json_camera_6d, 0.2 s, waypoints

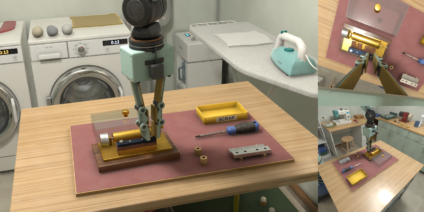R -23 65 1201, 3 91 42, 89 -22 41, 17. Camera 652, -3 -91 -41
{"arm": {"position": [-0.023, 0.065, 1.201], "rotation": [-0.464, -0.355, 0.812, 0.885, -0.221, 0.410], "gripper": 0.017}}

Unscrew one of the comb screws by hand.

{"arm": {"position": [-0.023, 0.066, 1.201], "rotation": [0.167, -0.414, 0.895, 0.985, 0.043, -0.164], "gripper": 0.017}}
